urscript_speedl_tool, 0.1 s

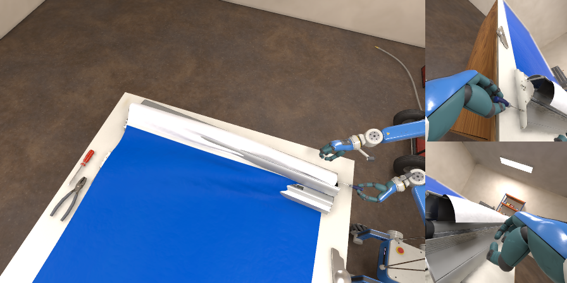R 535 1094 588, -54 81 -24, -84 -54 7, 2, tips 18 34 106, 18 60 108, 7 43 74. L 696 1138 466, -89 21 40, 25 -49 83, 8, tips 15 -36 124, 24 -60 125, 7 -57 125. Base. Camera 1161, 3 85 52, 100 -4 0

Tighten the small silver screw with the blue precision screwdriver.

speedl(in_tool([0.000, 0.000, 0.000, 0.00, 0.00, 0.00]), a=5) # right
rq_move(249) # right
set_thumb([0.000, 0.000, 0.000]) # right
set_index([0.000, 0.000, 0.000]) # right
set_middle([0.000, 0.000, 0.000]) # right
speedl(in_tool([-0.005, 0.007, 0.000, -0.01, 0.05, 0.50]), a=5) # left
rq_move(255) # left
set_thumb([0.000, 0.000, 0.000]) # left
set_index([0.000, 0.000, 0.000]) # left
set_middle([0.000, 0.000, 0.000]) # left
set_base([0.000, 0.000, 0.00])
